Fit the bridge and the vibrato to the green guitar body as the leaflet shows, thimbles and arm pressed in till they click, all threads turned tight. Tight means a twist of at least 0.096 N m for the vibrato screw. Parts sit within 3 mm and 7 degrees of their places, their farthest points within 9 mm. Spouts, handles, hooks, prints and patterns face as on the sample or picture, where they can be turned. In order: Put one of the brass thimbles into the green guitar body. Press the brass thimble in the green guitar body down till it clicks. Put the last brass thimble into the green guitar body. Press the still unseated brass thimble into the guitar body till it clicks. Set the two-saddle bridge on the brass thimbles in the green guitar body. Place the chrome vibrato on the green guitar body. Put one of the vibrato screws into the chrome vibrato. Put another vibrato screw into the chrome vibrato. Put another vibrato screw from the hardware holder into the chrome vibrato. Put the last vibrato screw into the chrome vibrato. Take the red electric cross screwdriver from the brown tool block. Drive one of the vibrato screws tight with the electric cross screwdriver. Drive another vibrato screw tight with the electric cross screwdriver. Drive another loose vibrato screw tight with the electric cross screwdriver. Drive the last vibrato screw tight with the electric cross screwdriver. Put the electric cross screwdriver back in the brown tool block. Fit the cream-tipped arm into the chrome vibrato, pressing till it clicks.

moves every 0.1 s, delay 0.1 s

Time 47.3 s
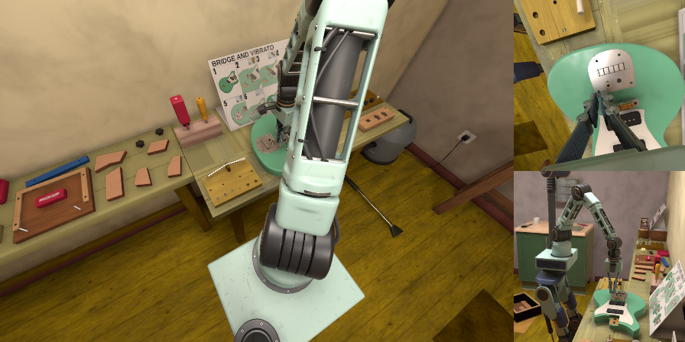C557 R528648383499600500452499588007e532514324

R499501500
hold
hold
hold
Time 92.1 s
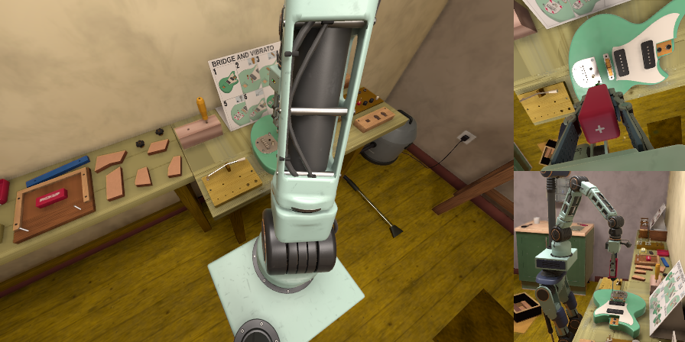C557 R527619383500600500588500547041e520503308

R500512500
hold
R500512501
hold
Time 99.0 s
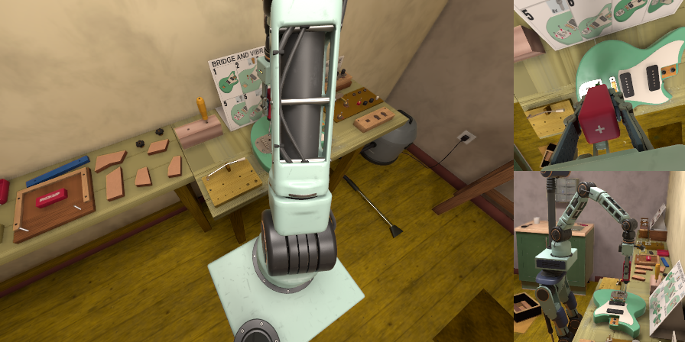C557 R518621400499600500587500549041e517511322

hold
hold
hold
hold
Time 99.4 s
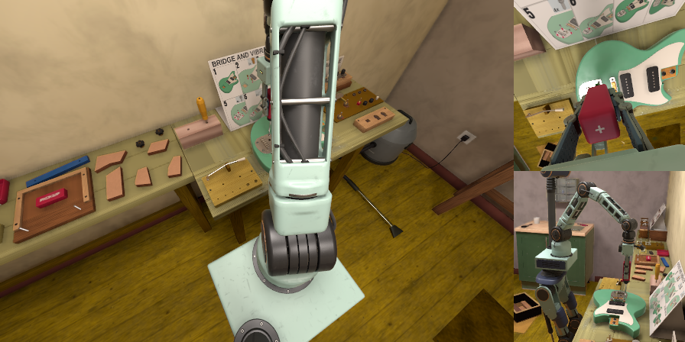C557 R518621400499600500587500550041e517511322

R500499500
R498485500
R487471500
R473458500
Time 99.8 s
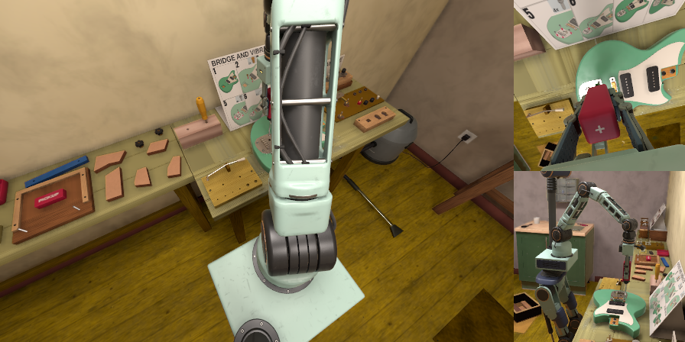C557 R516616399499600500587501549041e517509318

R461473499
R454492502
R450498502
R449497501
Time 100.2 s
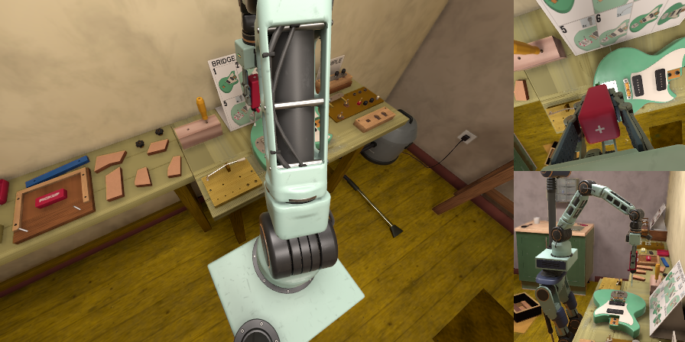C557 R494609399500600500587500548041e510509317

R449498501
R450498502
R449497502
R450497502
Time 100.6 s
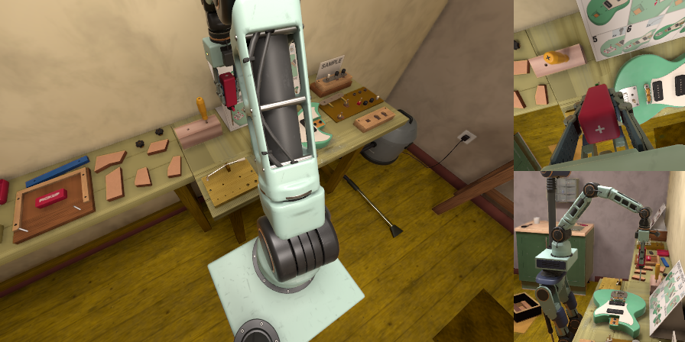C557 R474608400500600500588500548041e502513320

R449497501
R449498502
R450497502501500500500
R450497502
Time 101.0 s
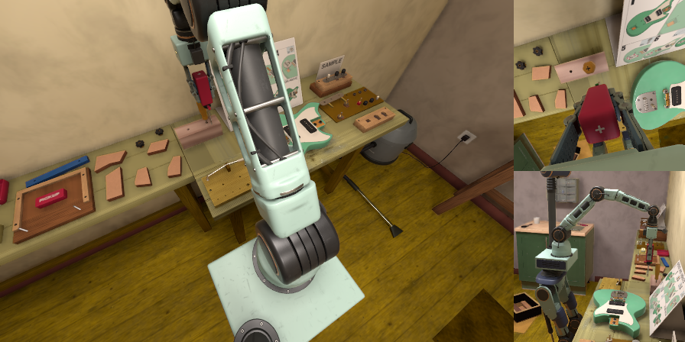C557 R449607400500600500587500548041e492519324

R448498501
R451501501
R464510501
R480517501
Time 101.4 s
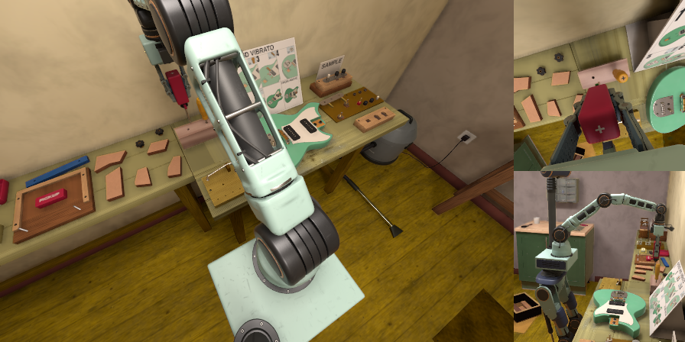C557 R432610401500600500587500549041e481529328

R493513500
R498505500
hold
hold
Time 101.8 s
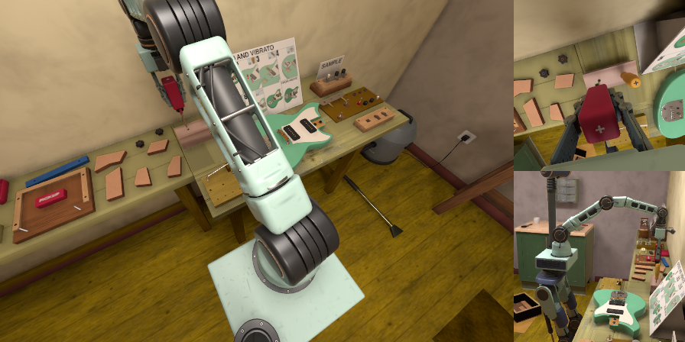C557 R430613401500600500587500548041e480531329

R501509501
R501518503
R501522503
R500521501
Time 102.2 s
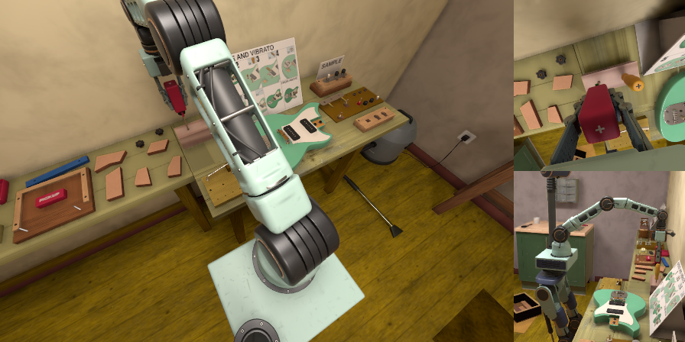C557 R430618402499600500587501548041e480533330

R500499500
hold
hold
hold
hold
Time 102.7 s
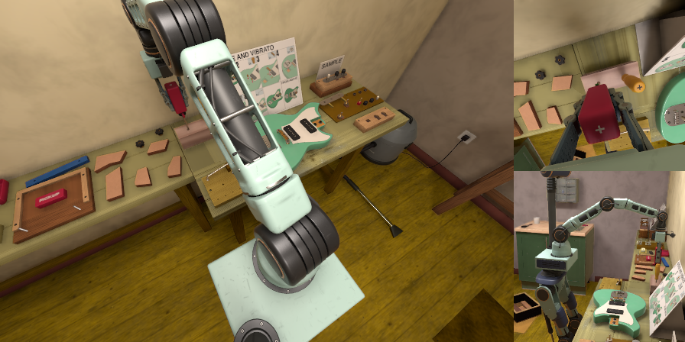C557 R430618402500600500587500548041e480533330

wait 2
R500499499
R500501499
R500503499
R500505499
R500505500
R500505500
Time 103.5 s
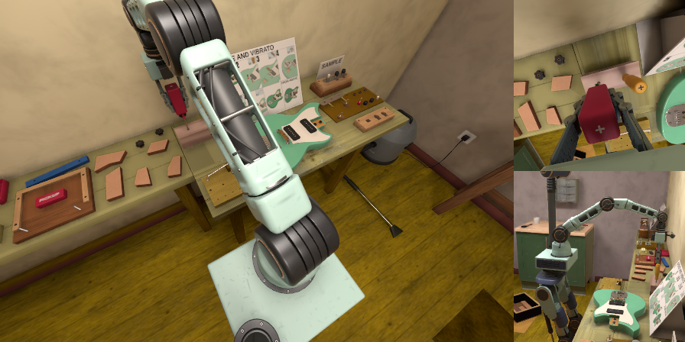C557 R430620401500600500587500548041e479533330

R500504500
R500504500
R500504500
R500505499
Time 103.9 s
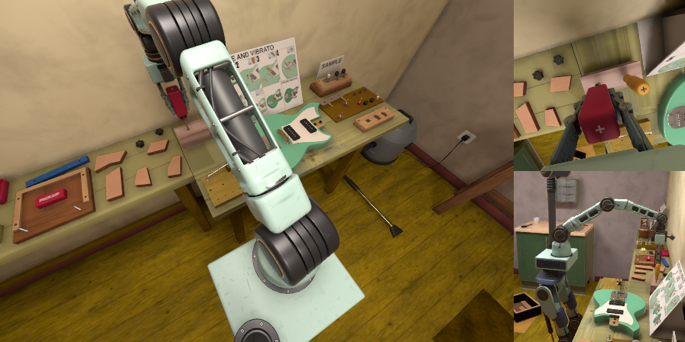C557 R430623401500600500588500548041e479534330

R500505499
R500504500
R500504500
R500504500
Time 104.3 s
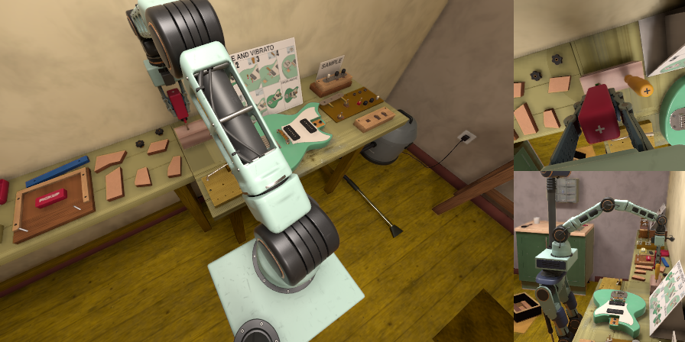C557 R430625401500600500588500548041e479534331

R500504500
R500505500
R501505500
R501505499
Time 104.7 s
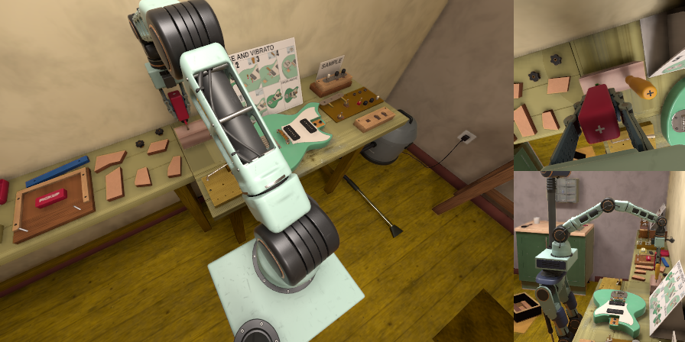C557 R430628401500600500588500548041e479535331

R500504499
R500504500
R500504500
R500505500
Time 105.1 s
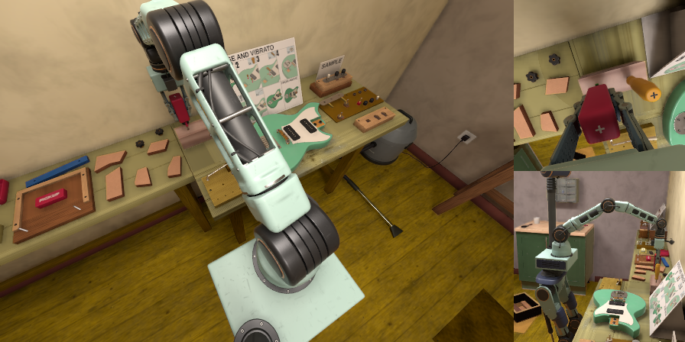C557 R430630401500600500588500548041e478536331

R500503500
R500501500
hold
hold
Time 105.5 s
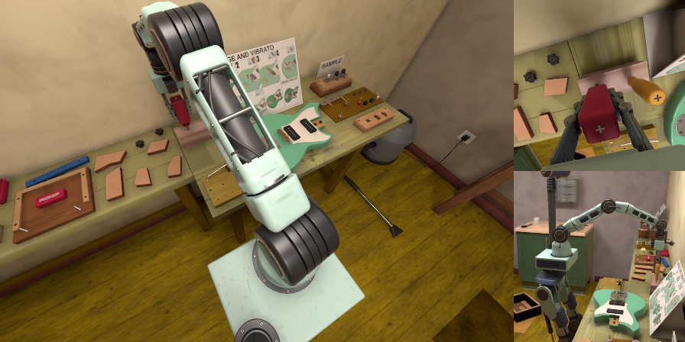C557 R430632401500600500588500548041e478536332

R500499500500500500517
hold
hold
hold
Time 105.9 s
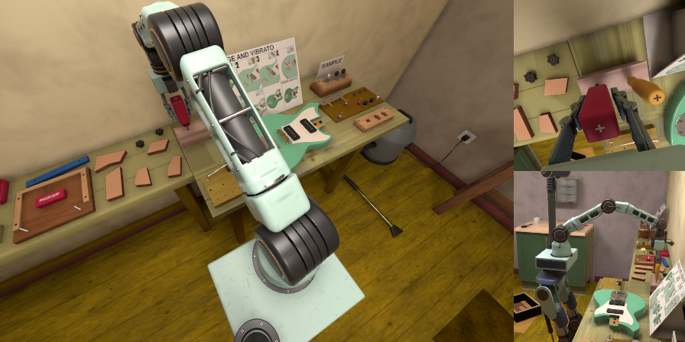C557 R430632401500600500588500548058e478536332

hold
hold
R500487500
R500471500
R500458501
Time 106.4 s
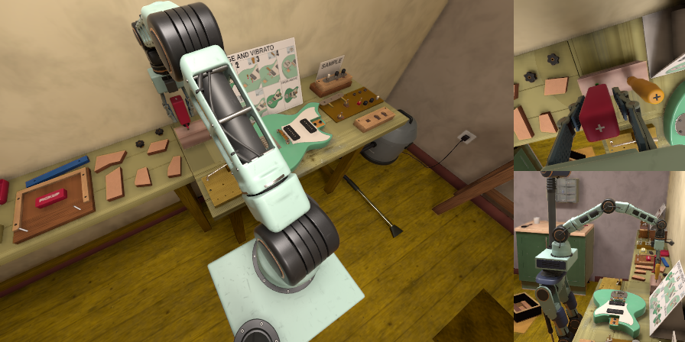C557 R430628401500600500588500548058e479534330

R500452500
R502450497
R506454491500501500500
R514470477500507500500
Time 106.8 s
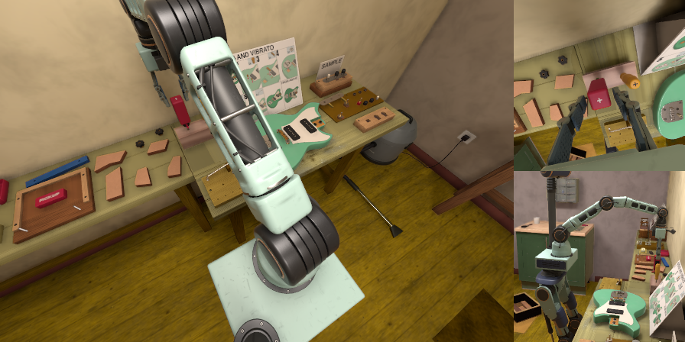C557 R431607401499600500588500548058e481528327

R521488462499514500495
R525498455499521500500
R525503454500527500490
R522514458500529500500
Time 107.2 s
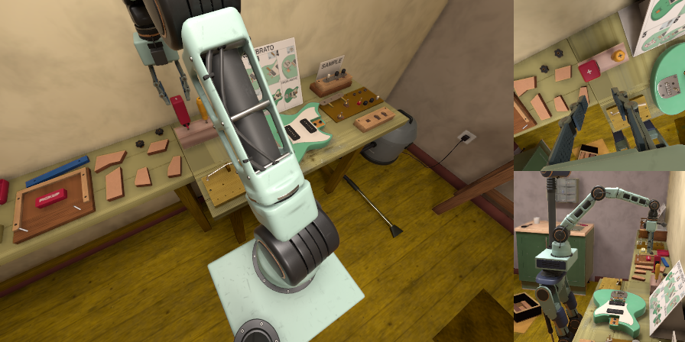C557 R441602382499600501598501520047e489511311

R519526461499530500494
R516535466499529499500
R514538469499528499495
R514540468499529500500
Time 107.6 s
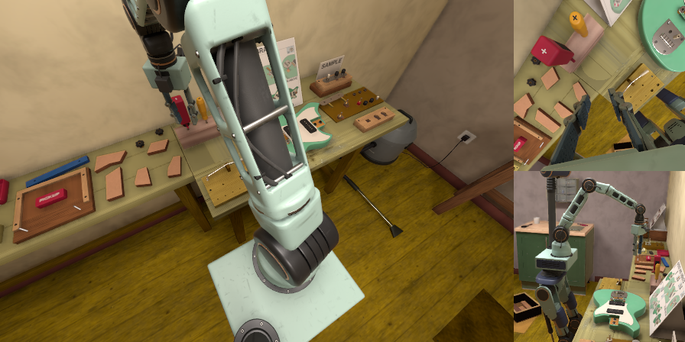C557 R448616367500600501597501476036e492505301

R514539468499530500494
R515538469500529500500
R514539470500529500495
R512541472500528500500
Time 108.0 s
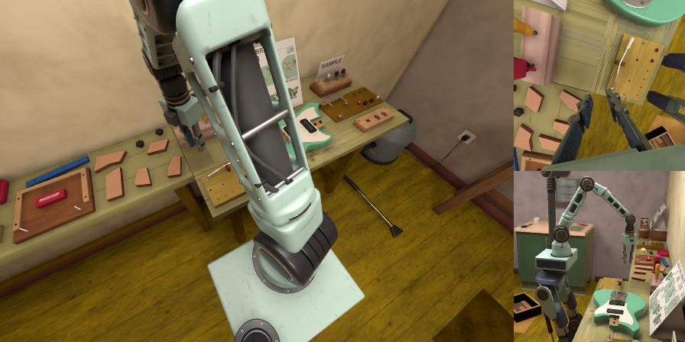C557 R454631355499600500581501441028e491505298

R510542477499525500500
R506537486499515500500
R502529495
R500516499
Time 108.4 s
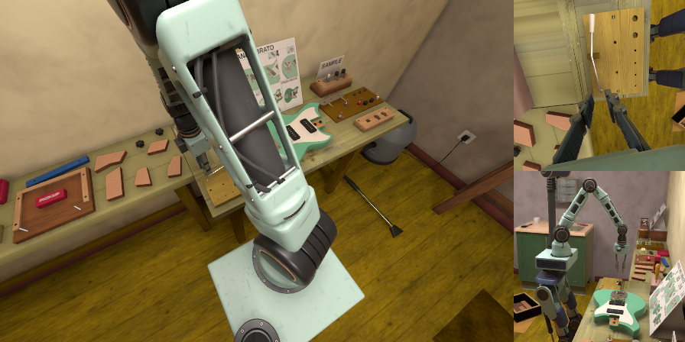C557 R458649347500600500560500420026e485509301

hold
hold
hold
R499507500500500500496
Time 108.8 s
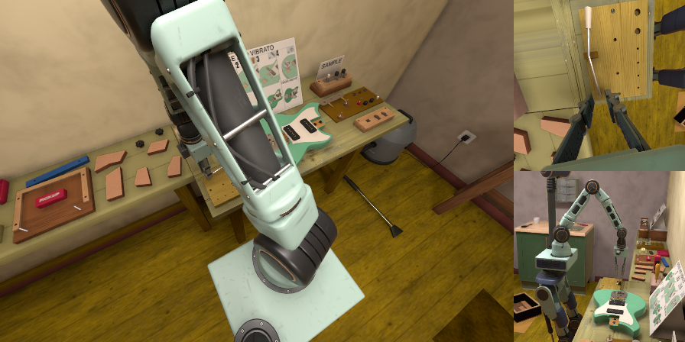C557 R458651347499600500560500420026e484509302

R499515499500500500492
R499517499
R499516500
R499510500
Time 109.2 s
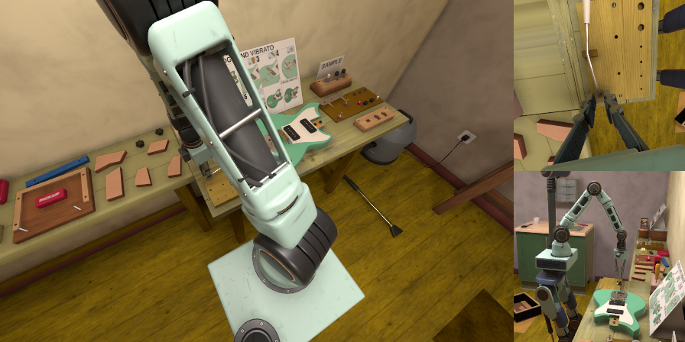C557 R457657346500600499560500420018e481513306

R500505500
hold
hold
R500500500500500500482
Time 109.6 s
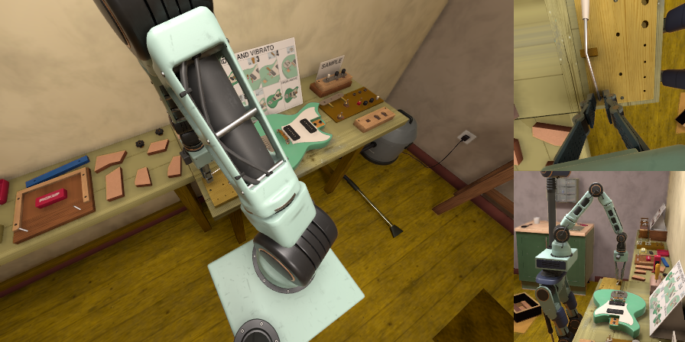C557 R457659346500600500560500420018e480514307

hold
hold
hold
hold
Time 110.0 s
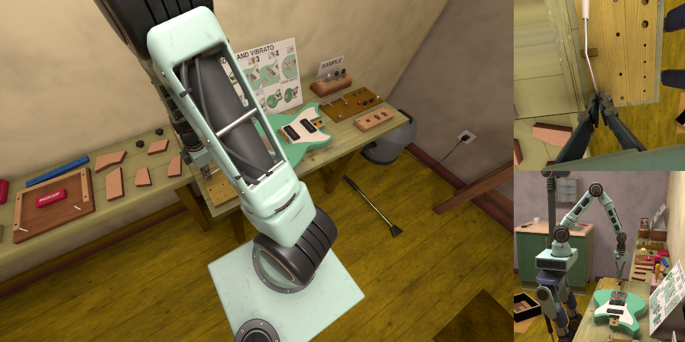C557 R457659346500600500560500420004e480513307

hold
hold
hold
hold
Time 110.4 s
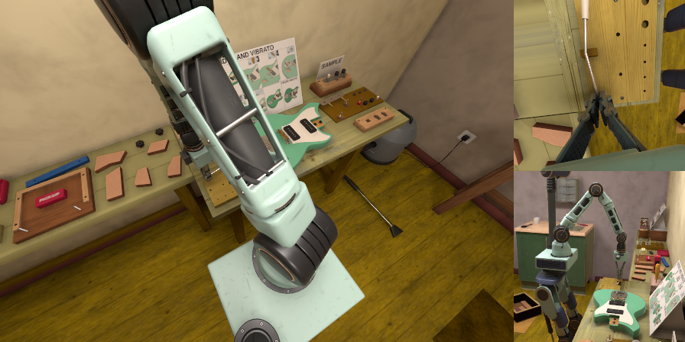C557 R457659346499600500560500420003e480514307

hold
R500485500
R500469500
R503457501501501500500
R508454504
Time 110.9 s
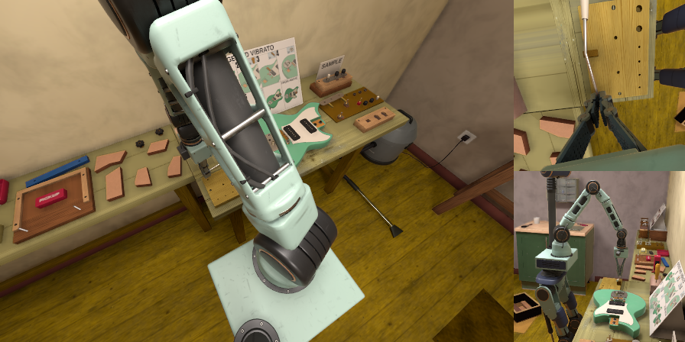C557 R458647347499600500560501420003e486508300

R521463513500502500500
R535477522499503499500
R544491527499504499500
R546498528500504499500
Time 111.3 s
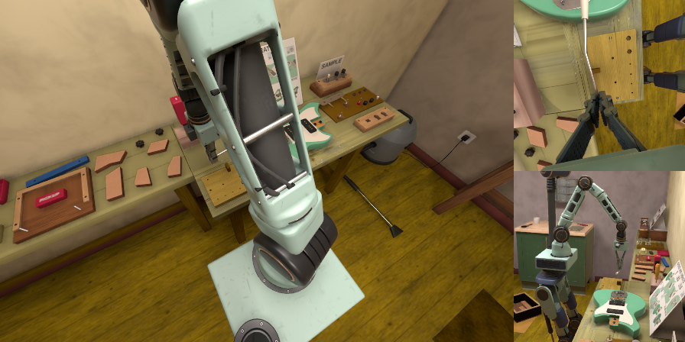C557 R471636355499600500556500417003e495503298

R545500528501504500500
R545500528501504500500
R545500529500503499500
R545500528500503499500
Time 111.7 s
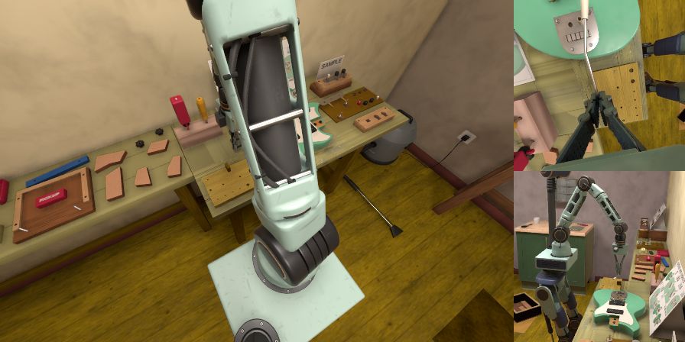C557 R491636368499600500552501414003e500504305

R545500528501504499500
R546500528501504500500
R546500528500503500500
R544502528501503499500
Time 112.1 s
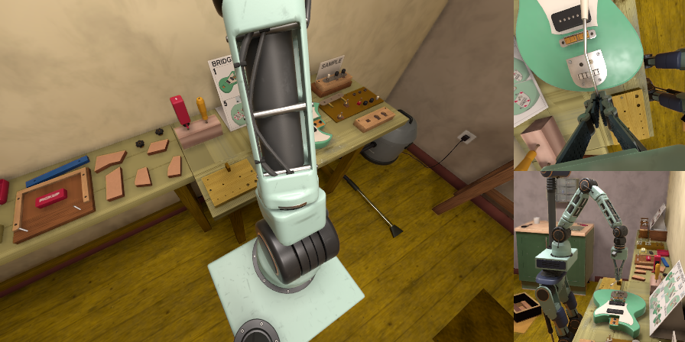C557 R513636382499600500547501412003e506508314

R535510522501503499500
R522516514
R511515508
R503508503
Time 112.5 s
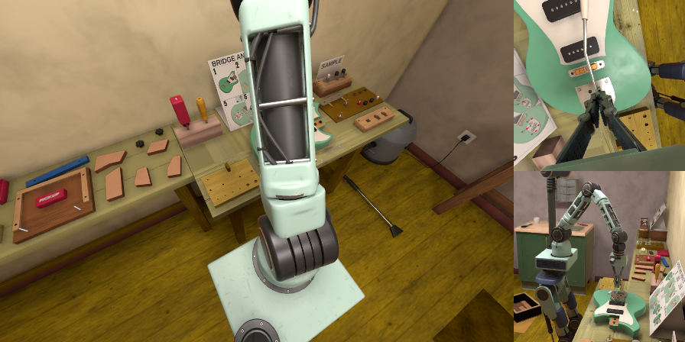C557 R521641387499600501545501411003e509513322

R500504499
R499502499
hold
hold
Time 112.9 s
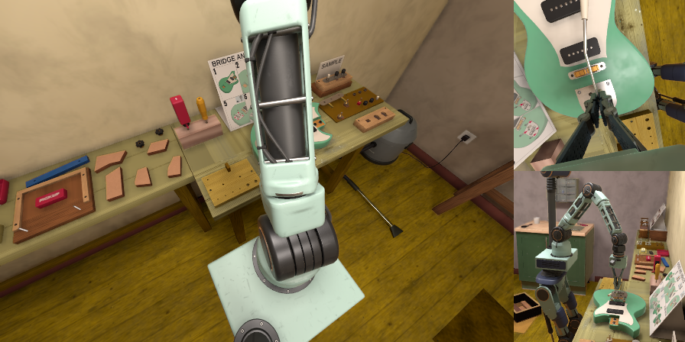C557 R521643387499600501545501411003e509513322

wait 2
R501502499
R501503499
R501505499
R500505500
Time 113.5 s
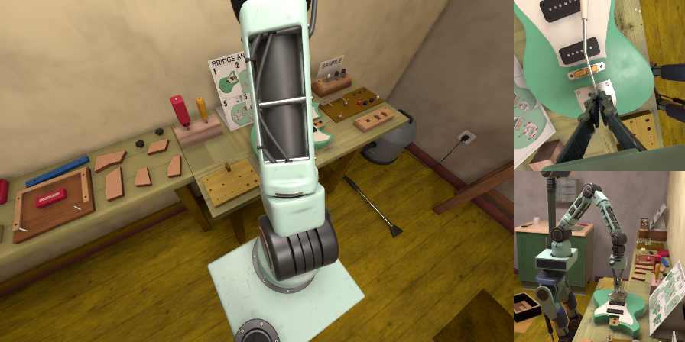C557 R522644387499600501545501411003e509513323

R500506500
R500506500
R500506500
R500505500
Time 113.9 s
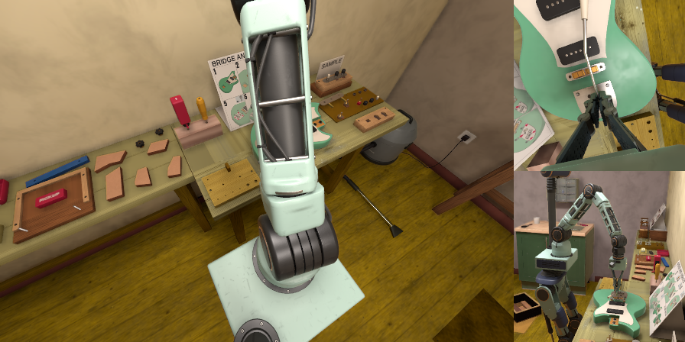C557 R522647387499600501545501411003e509515325

R500505500
R500506500
R500505500
R500500500
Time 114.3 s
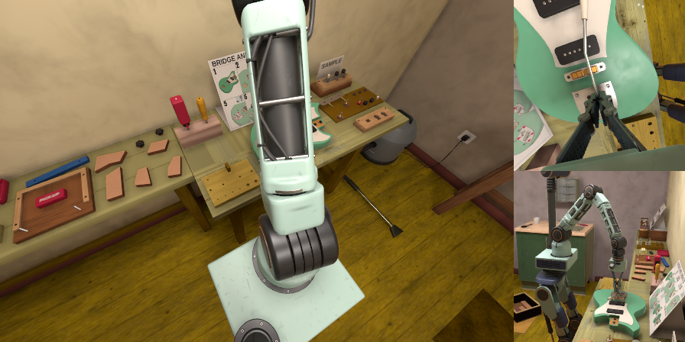C557 R522648387499600501545501411003e509515326

hold
hold
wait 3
R500504500
R500507500
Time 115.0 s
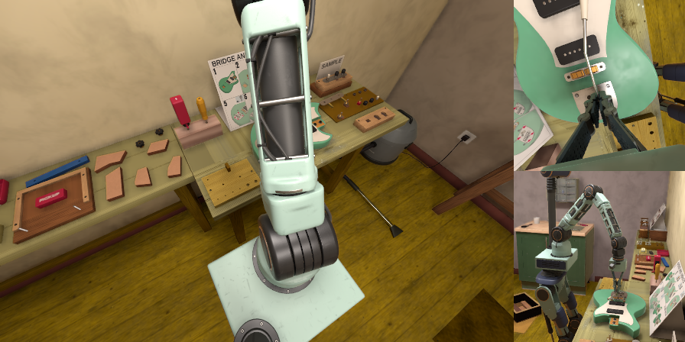C557 R522648387499600501545501411003e509515326

R500510500
R500513500
R500516500
R500519500
